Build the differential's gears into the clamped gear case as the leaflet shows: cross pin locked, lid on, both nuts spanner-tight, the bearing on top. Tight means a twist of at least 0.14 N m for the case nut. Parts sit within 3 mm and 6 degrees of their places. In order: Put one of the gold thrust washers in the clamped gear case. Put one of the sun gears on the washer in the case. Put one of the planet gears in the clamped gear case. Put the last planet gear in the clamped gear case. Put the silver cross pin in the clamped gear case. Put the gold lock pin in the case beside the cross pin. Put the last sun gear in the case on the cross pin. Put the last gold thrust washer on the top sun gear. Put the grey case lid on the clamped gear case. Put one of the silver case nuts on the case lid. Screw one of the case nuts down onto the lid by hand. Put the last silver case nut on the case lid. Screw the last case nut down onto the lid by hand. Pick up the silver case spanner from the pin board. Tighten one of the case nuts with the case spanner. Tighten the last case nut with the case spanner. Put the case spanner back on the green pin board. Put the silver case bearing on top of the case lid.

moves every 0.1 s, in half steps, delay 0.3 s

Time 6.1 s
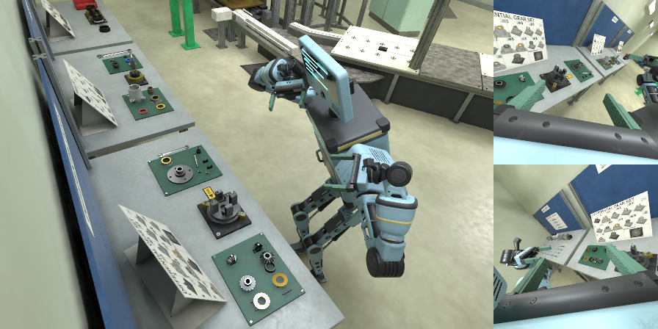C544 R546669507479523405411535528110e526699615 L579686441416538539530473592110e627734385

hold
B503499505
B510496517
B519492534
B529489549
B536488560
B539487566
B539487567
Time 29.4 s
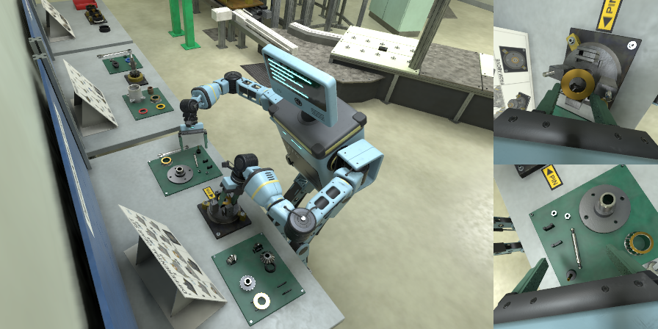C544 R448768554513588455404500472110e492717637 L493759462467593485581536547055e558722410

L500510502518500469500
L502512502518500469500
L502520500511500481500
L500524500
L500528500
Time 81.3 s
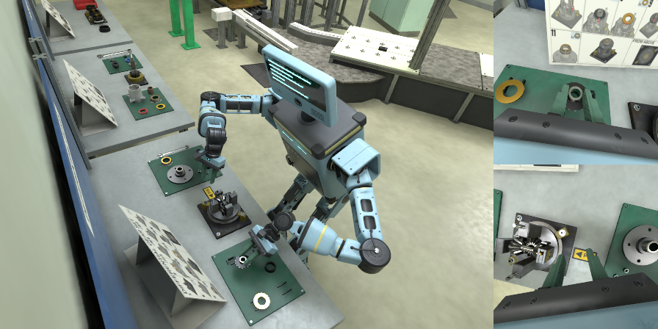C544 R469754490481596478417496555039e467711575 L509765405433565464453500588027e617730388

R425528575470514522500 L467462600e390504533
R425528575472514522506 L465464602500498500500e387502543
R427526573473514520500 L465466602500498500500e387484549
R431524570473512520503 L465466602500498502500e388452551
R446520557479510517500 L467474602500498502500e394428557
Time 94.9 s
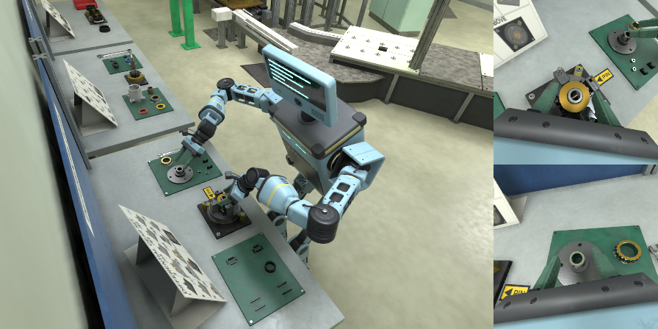C544 R433767524443565449433500574060e484722627 L488756468438577516526500597064e571703399

R496530498
R500516500
hold
hold
R500500500500500500460
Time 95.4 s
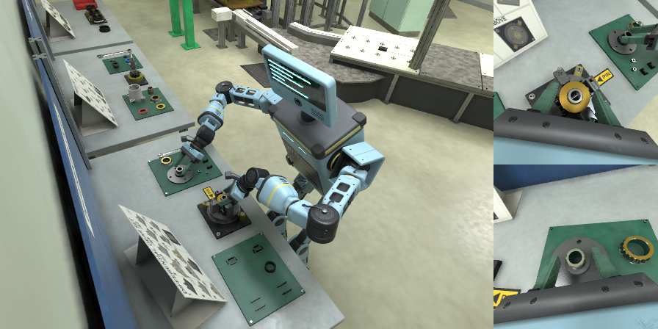C544 R432776523443565449433500574060e483726625 L488756468438577516526500597064e571703399

R500500500500500500460
R500500502500500500460
R500500502500500500460
R500500500500500500465
hold
hold
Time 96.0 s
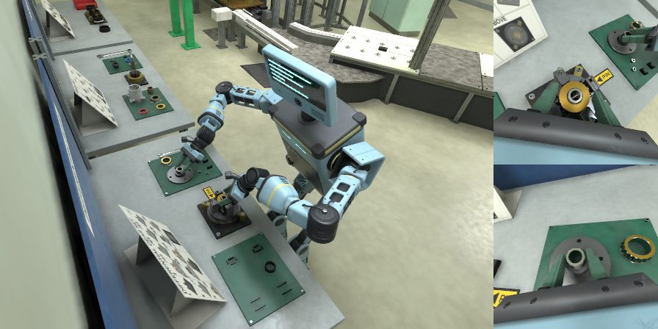C544 R432776523443564449433500574035e483726624 L488756468438577516526500597064e571703399

hold
R500492500 L507468492502506502500
R502480498 L513442483504512504500
R517456483 L526446468505520508500e566484466
R535434462e487486483 L537472456509528513500e587502458
R556430442e478488468 L541496449511532515500
R567428430e471492452 L542512447511534515500
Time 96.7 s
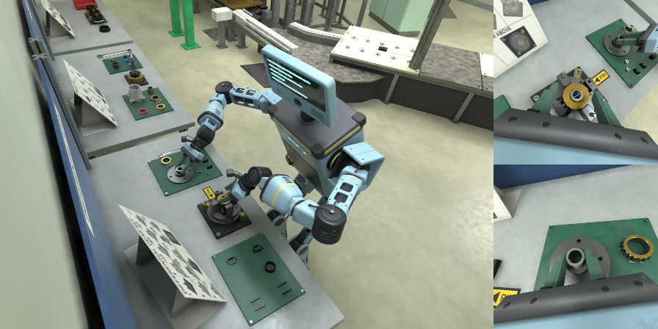C544 R432775523444566449433500574035e483726624 L490749465438575522532499595064e575701397

R571442431e468500442 L541524451509532515500
R567442432e468498436 L539518452509530515500e579550481
R567444432e469496428 L539518452509530515500e571566489
R565444432e471492422 L539518452509532515500e561570494
R567446430498498502500e472490412 L539520454507530513500e552560499
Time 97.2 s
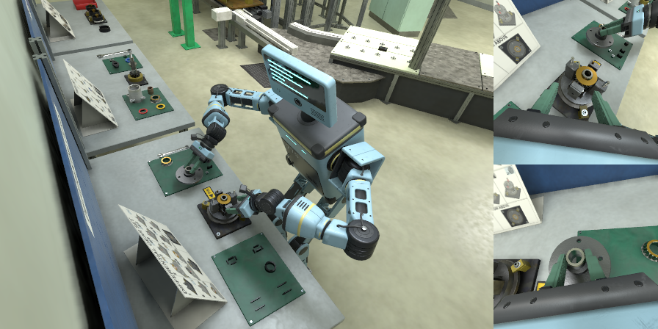C544 R448759507444566450433499574035e477724614 L501750452438563547558496581064e599706388

R569446428e474486406 L537518460507528513500
R573450429e481482395 L526510474505520510500
R575458427e489482389 L513504489
R577468425e500486382
R579476421498498500500e508488382
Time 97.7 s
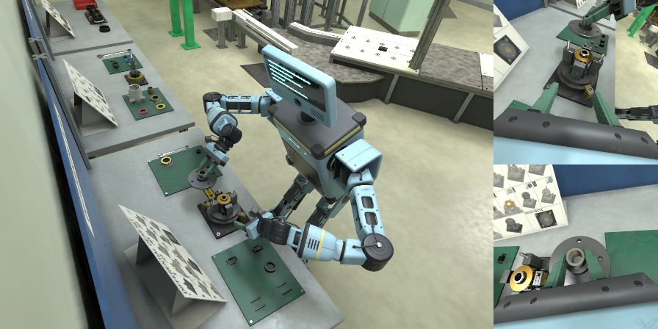C544 R466746489444565449432499574035e469722591 L510754440446552567577499564064e615722386

R573488431e515494397
R560490442e518494415
R538494464e514496447
R517496487e505498478
Re500498496
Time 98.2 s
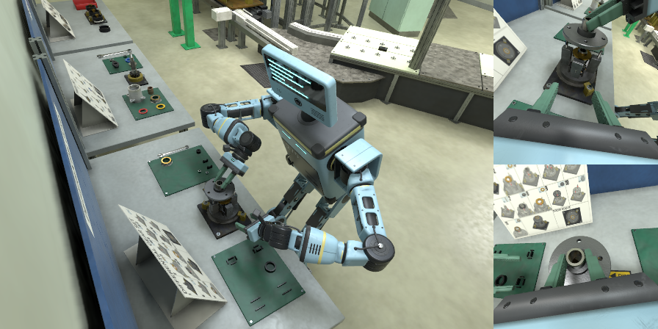C544 R486741469444565449432499573035e470719560 L511754439447551568578499562064e617723387

hold
hold
R502492500498500502500
hold
hold
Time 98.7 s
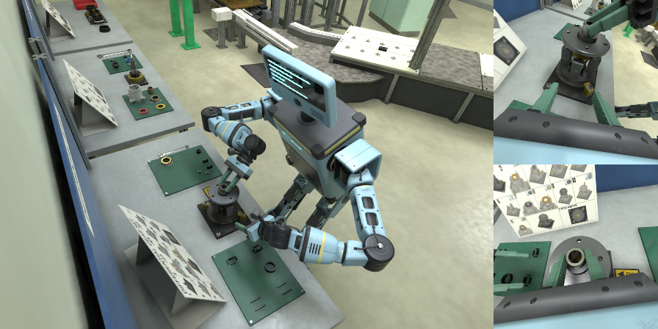C544 R489741466444565448432500573035e471718553 L511754439447551568578499562064e617723387

R502496502
R500502502500502502500
R500506502
R502506502
R502504502
R502504502
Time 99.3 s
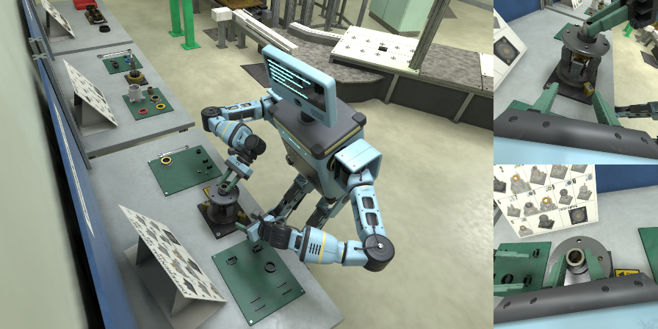C544 R489741466443564449432499574035e471718553 L511754439447551568578499562064e617723386

R502504500
R502510500
R502516502
R502518502
R502516502
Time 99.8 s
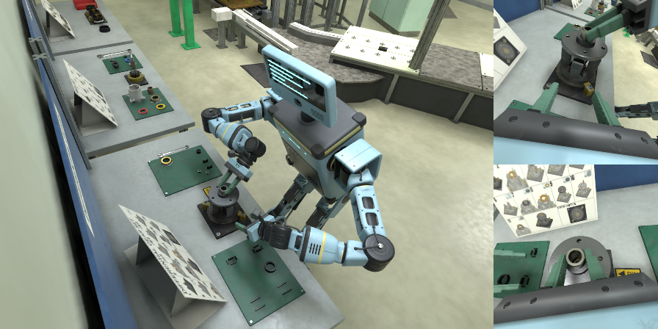C544 R489744466443564449433499574035e471720553 L511754439447551568578499562064e617723386

R502508502
hold
hold
R500500500500500500513
hold
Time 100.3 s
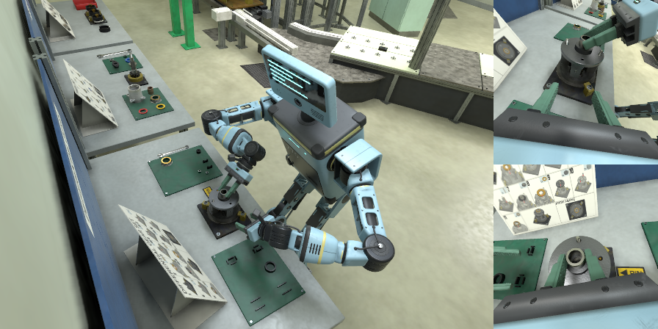C544 R489749466443564449433499574035e472723554 L511754439447551568578499562064e617723386

hold
hold
hold
hold
hold
hold
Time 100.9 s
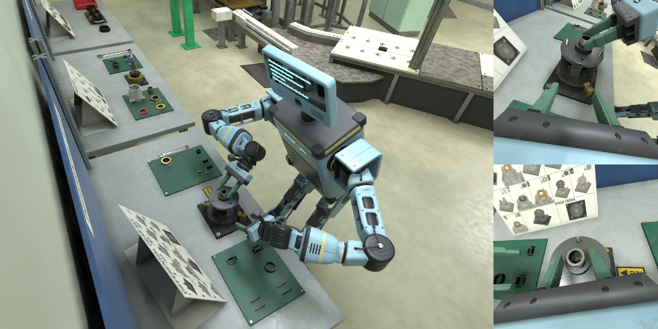C544 R489749466443564449433499574048e472723554 L511754439447551568578499562064e617723386

R500484500
R498468502502498500500
R493460516508486501500
R488464533516472503496
R483482547522460503500e483466579
R480504555528454502500
R478520557528450502500
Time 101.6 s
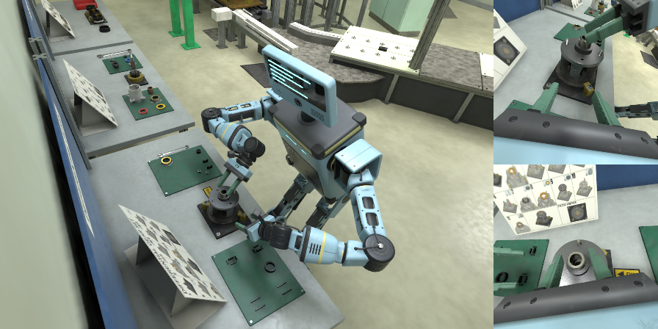C544 R488744467445566448430497571048e471720555 L511754439447551568578499562064e617723386

R478532559528450504497
R478538561528450504500
R478542561530450504500
R478544561530450504500
R478542561530450502497
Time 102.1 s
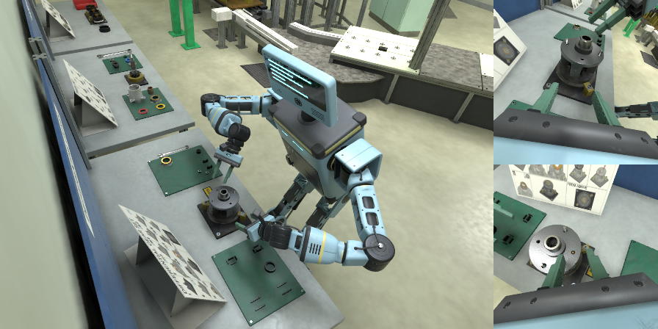C544 R483745481466577446407482533041e468715579 L511754439447551568578499562064e617723387

R476542561530450502500
R476542563530450504500
R476542563528450504500
R474542564530450504497
R474542564530450504500e505496518
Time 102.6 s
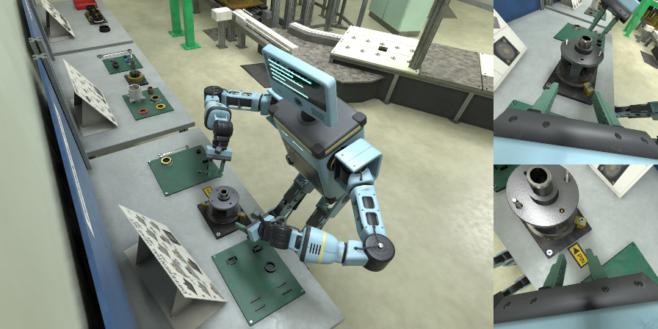C544 R477757498487590459404478481038e470716596 L511754439447551568578499562064e617723387

R476542565530450504500e505496516
R474542566530450504500e503500510
R474540562528452504500
R479532551524460502500
R484520537518472503497
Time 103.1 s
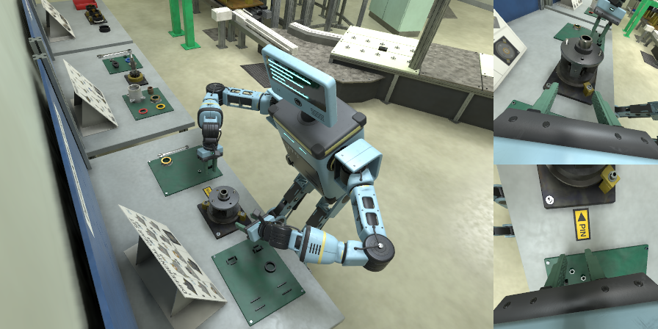C544 R470768516499598481425487435035e472716603 L511754439447551568578499562064e617723387

R491512519510484503500
L500500500
R500500500500500500500
hold
hold
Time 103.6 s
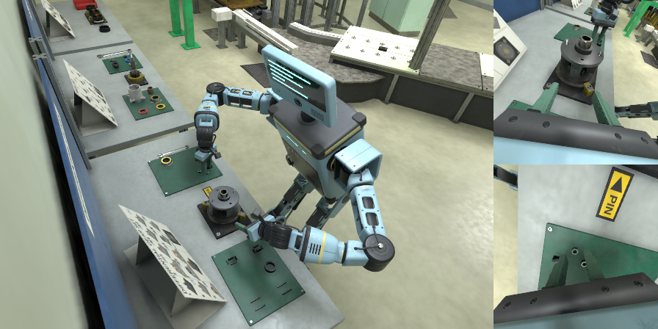C544 R465776528500600500450500414032e472717605 L511754439447551568578499562064e617723386

R500520502500502500500
R498538504
R498538504500502500500
R500526502
R500514500
hold
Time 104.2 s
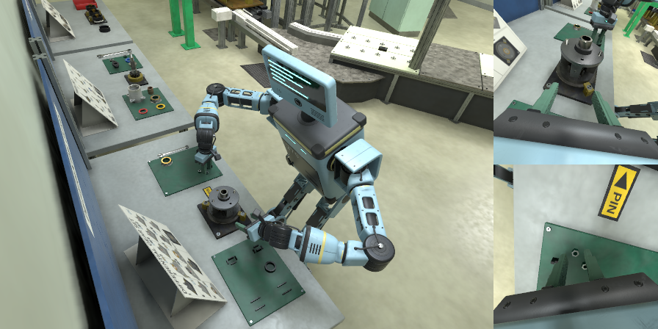C544 R465780528500600500449500414032e472718605 L511754439447551568578499562064e617723386

R500500500
R500500500500500500468
hold
hold
hold
